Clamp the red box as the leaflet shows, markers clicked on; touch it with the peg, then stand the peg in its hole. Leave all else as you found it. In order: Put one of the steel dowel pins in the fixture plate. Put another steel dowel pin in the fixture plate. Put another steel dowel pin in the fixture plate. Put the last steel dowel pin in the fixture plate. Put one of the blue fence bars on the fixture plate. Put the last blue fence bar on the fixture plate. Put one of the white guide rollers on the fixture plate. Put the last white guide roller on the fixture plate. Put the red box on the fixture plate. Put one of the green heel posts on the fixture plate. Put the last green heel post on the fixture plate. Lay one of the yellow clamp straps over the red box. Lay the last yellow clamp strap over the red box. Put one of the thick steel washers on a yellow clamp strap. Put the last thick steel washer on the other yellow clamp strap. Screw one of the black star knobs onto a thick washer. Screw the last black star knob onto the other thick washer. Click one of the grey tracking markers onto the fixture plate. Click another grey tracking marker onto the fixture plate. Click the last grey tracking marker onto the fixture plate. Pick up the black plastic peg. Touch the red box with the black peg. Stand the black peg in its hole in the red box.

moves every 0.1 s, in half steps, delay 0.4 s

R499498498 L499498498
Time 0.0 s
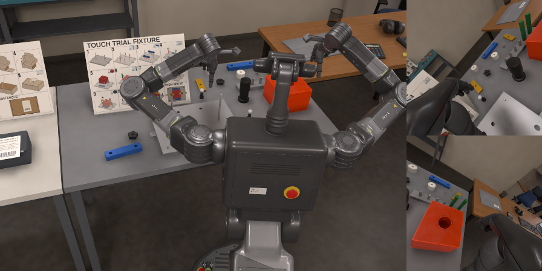C542 R622711593500600500503500600096t515488623i521606624m504606625r487607622l472604602e677700527 L517724590500600500496500400096t515512623i521394624m504394625r487393622l472396602e450708536

hold
Li501500500r500511501l500502501
Li502500500m501500500r500542494l502524507
Li502500500m502500500r502563467l506554496
Lr503551448l507561468
Lr502523457l505538455
Ll501510466
Ll500499484
Lr500500498
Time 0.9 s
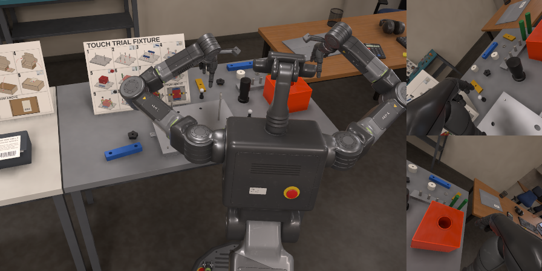C542 R622711593500600500503500600096t515488623i521606624m504606625r487607622l472604602e677700527 L517724590500600500496500400096t515512623i523395624m505394625r488450602l476438605e450708536

Lr500499496l501500496
Ri501500500r500489501l500498501
Ri502500500m501500500r500458494l502476507 Lr500500498
Ri502500500m502500500r502437467l506446496 Lr500500499
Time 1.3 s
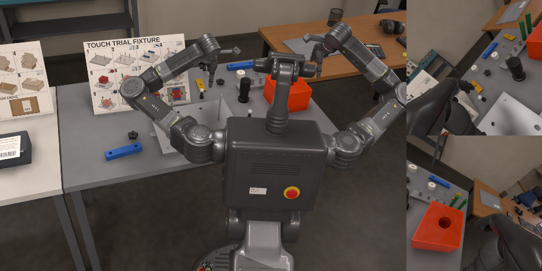C542 R622711593500600500503500600096t515488623i521606624m504606625r487607622l472604602e677700527 L517724590500600500497500400096t515512623i523394624m506394625r490461570l478461562e450708536

Rm502500500r503450448l507439468
Rr502477457l505462455
Rl501489465
Rl500500486
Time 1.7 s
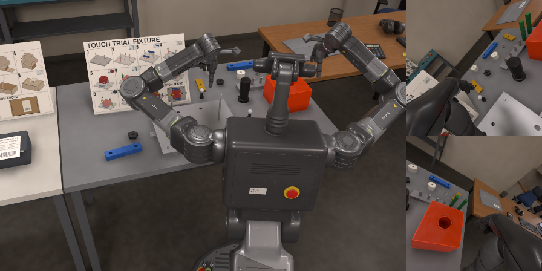C542 R622711593500600500503500600096t515488623i523605624m504606625r487577620l473589608e677700527 L517724590500600500497500400096t515512623i523394624m506394625r490460567l479461559e450708536

Ri501498501r500501495l500501494 Li501502501
R505506491496504506500t500506501i500491501m500494500 L513498510t500494501i501509501m500506500
R511522480488510518500t500511501i500486501m500488500 L532500528t500489501i500514501m500512500
R517534473480516529500t500511501i500488500m500488500 L558502551500498500500t500489501i500512500m500512500
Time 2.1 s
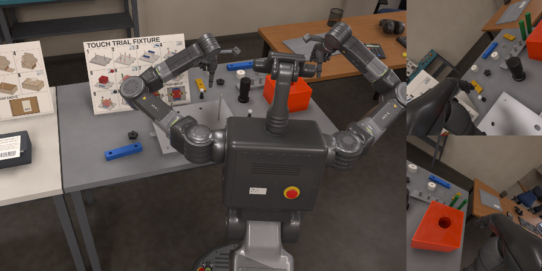C542 R622711593500600500503500600096t515488623i523606624m506606625r490539571l478538564e677700527 L517724590500600500497500400096t515512623i523394624m506394625r490460567l479461559e450708536

R517540469476520535500t500512500i500490500m500488500 L577502571t500488500i500510500m500512500
R514540463472524541500t500513500i500489500m500488500 L591502582502496499500t500487500i500511500m500512500
R509542457469530549500t500512500i500489500m500488500 L593504588t500488500i500511500m500512500
R504536455464534553500t500513500i500489500m500488500 L593504586503496501500t500487500i500511500m500512500
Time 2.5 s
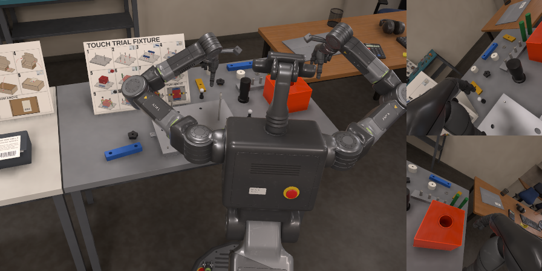C542 R623714591492600495508506600085t515496624i523593626m506598625r490540566l478539560e680703524 L521725594500600499497499400085t515504624i524407626m506403625r490460566l479461559e456708541

R498530455463536556500t500511500i500488500m500488500 L593502586t500489500i500512500m500512500e612482540
R492520458462536558500t500510500i500495500m500488500 L593502586502498499500t500490500i500505500m500511500e619478533
R488512464462538558500t500508500i500494500m500495500 L591502587502496499500t500492500i500506500m500505500
R487502471462538554500t500502500m500496500 L586510582t500498500m500504500
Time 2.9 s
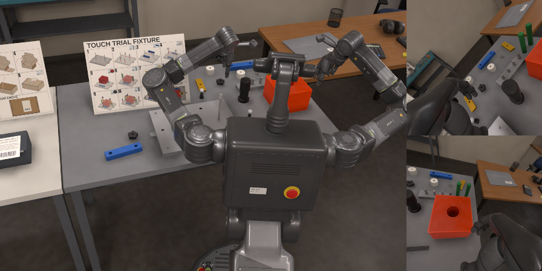C542 R624721584466592482518525595059t515509624i523582626m506585625r490540566l478539560e685708518 L536726608500600499499499400059t515491624i524418626m506416625r490460566l479461559e471707549

R486498478465534550500t500503500 L579520575t500497500
R485490485466534548500t501510498i500494499m500493498r500500499l501500499 L562538562504498498500t501490498i499506498m500507498r500500498l500500499e613492498
R484484489463536551500t500502500i500500499m500499500r500500499 L540572541504496498500t500498500i500500499m501501500r500500499l500500501e568504496
R486480493462538552500i500501500m500501500r501500500 L518596521i500499500l500500501e524528500
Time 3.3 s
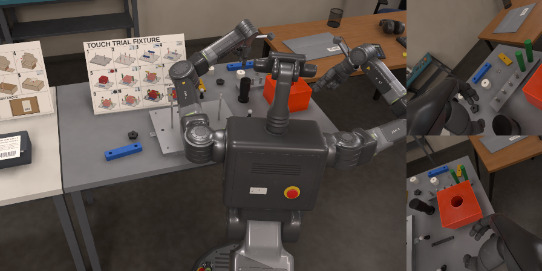C542 R622725576428565475524557579035t515522624i523572626m506571625r490540566l478539560e691714508 L555727626500600498500498400035t515478624i524428626m506429625r490460566l479461559e495703556

R487476501461538555500r500500501 L502596505m500497501r500500501e498542505
R490472507459538555500 L497572499502498499500
R493470514458538553500 L497538497
R497468519458536553500
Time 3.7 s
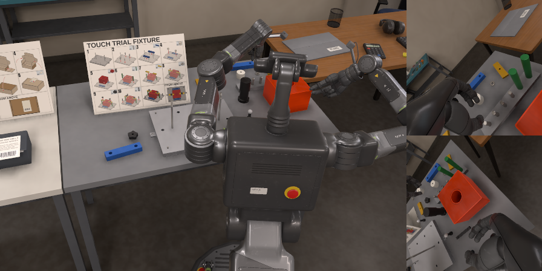C542 R619723573406530484517581556023t516528624i523566625m506566624r490540566l479539559e694717501 L569735638500600499502499400023t516472624i523434624m506434624r490460565l479461559e517701556

R502468523458536553500
R506470528458536553500
R508472534456536554500
R510474537454534555500
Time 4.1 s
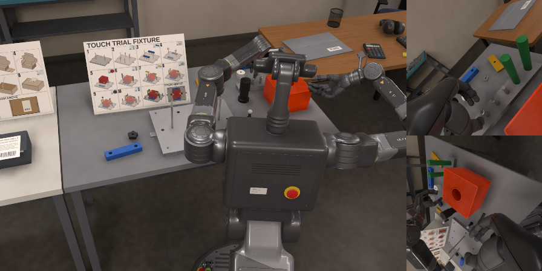C542 R616716576401487512491596526030t515525624i523569625m506569625r490540566l479539559e696718493 L569751640500600500504500400030t515475624i524431625m506431625r490460566l479461560e515708557

R511476539454534553500e502496495
R513478540454532553500
R516482541455532552500
R519488542454530553500
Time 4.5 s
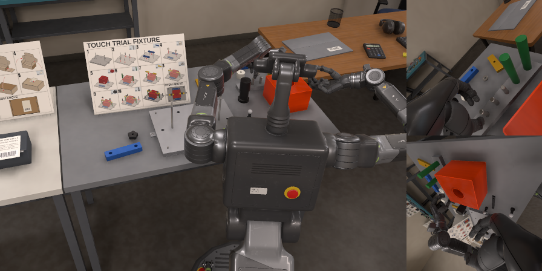C542 R619709584419461543458591503030t515525624i523569625m506569625r490540566l479539559e697719490 L569751639500600500504500400030t515475624i524431625m506431625r490460566l479461560e515708557

R519494542454530555500
R516498541454528555500
R515502539453528556500
R514504537452526554500
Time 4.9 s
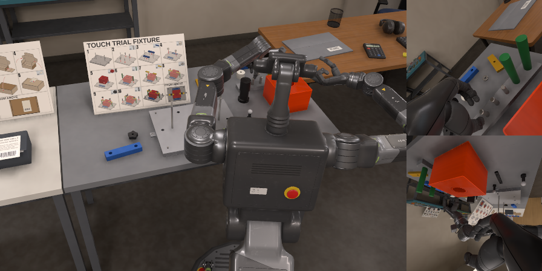C542 R623705594448454572427567490030t515525624i523569625m506569625r490540566l479539559e697719490 L569751639500600500504500400030t515475624i524431625m506431625r490460566l479461560e515708557

R513508534452526554500
R509512531452526554500
R505518526450526555500
R501520522450526555500
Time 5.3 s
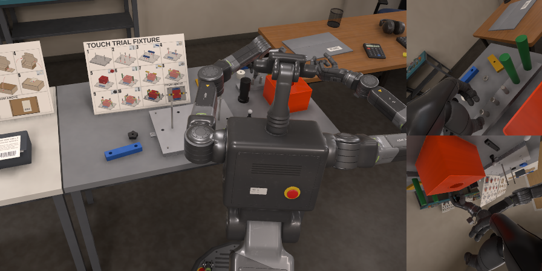C542 R629706603481468593405531491030t515525624i523569625m506569625r490540566l479539559e696719492 L569751640500600500504500400030t515475624i524431625m506431625r490460566l479461560e515708557

R498520516449526553500
R494522511447526554500
R489524505448526551500
R486524498446526552500
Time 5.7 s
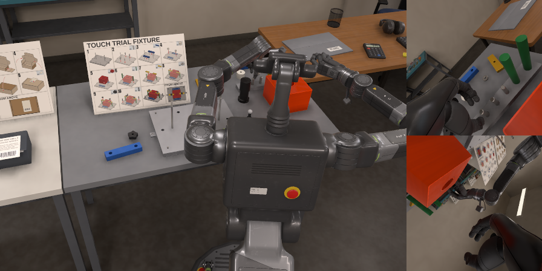C542 R632711610505499600400492504030t515525624i523569625m506569625r490540567l479539559e696713496 L569751640500600500504500400030t515475624i524431625m506431625r490460566l479461560e515708557

R482520488447526549500
R480518480447528548500
R477514468445532544500
R477510458442534543500
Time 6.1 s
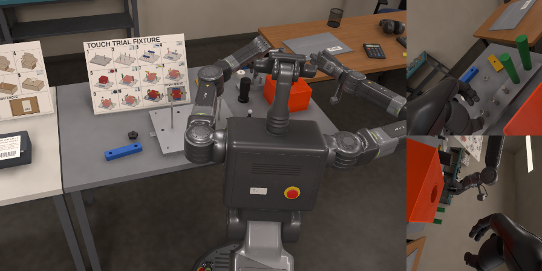C542 R631718612516538591413462531030t515525624i523569625m506569625r490540567l479539559e694705501 L569751639500600500504500400030t515475624i524431625m506431625r490460566l479461560e515708557

R480502445443536538500
R484496435444540536500
R491488421444544531500
R501482412446548526500
